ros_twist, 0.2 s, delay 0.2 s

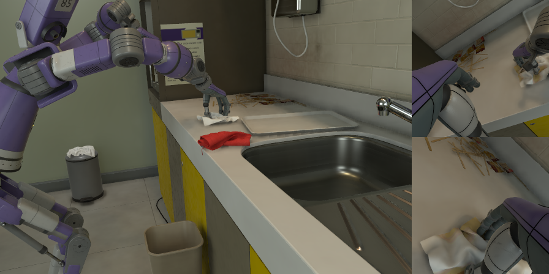R 683 -233 895, 1 0 -100, 97 24 1, 52, tips 15 14 124, 21 80 125, 4 81 126, -12 81 122. L 497 -81 1113, 0 0 -100, -100 0 0, 96, tips 15 12 123, 21 -106 124, 4 -106 125, -13 -107 122. Camera 48 -1447 1192, 42 87 -27, 89 -45 -6

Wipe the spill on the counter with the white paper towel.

right_twist: {linear: {x: -0.018, y: -0.075, z: 0.002}, angular: {x: 0.00, y: 0.00, z: 0.00}}
right_gripper: {position: 0.053}
right_thumb: {thumb_x: 0.000, thumb_y: 0.000, thumb_z: 0.000}
right_index: {index_x: 0.000, index_y: 0.000, index_z: 0.000}
right_middle: {middle_x: -0.002, middle_y: -0.009, middle_z: -0.001}
right_ring: {ring_x: 0.000, ring_y: 0.000, ring_z: 0.000}
left_twist: {linear: {x: 0.000, y: 0.000, z: 0.000}, angular: {x: 0.00, y: 0.00, z: 0.00}}
left_gripper: {position: 0.096}
left_thumb: {thumb_x: 0.000, thumb_y: 0.000, thumb_z: 0.000}
left_index: {index_x: 0.000, index_y: 0.000, index_z: 0.000}
left_middle: {middle_x: 0.000, middle_y: 0.000, middle_z: 0.000}
left_ring: {ring_x: 0.000, ring_y: 0.000, ring_z: 0.000}
